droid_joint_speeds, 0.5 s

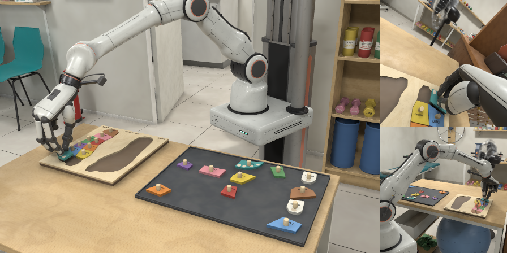R joints 8 38 74 10 39 -42, 830 -43 52, 1 0 -100, 98 18 1, 1, tips 21 55 177, 33 78 178, 9 77 178, -14 58 88, -30 57 79. Torso joints 348. Camera 1140 1083 588, -53 -74 -40, -80 60 -4

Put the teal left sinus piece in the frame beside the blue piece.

[0.00, 0.00, 0.01, 0.00, 0.00, 0.00, 1.00, 0.000, 0.000, 0.000, 0.000, 0.000, 0.000, 0.000, 0.000, 0.000, 0.000, 0.000, 0.000, 0.000, 0.000, 0.000, 0.000]
